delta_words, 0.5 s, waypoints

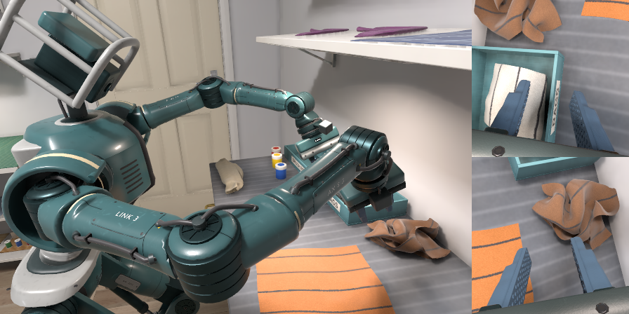R 264 369 537, 35 86 38, 91 -40 7, 44. L 232 376 721, 37 87 -31, -93 37 -8, 44. Base. Camera 498, -3 39 92, 100 7 0

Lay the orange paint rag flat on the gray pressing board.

R left 59 down 20 near 84 cw 2 tipleft 10 L left 47 down 20 near 62 tipnear 1 cw 2 tipleft 9 B500500500
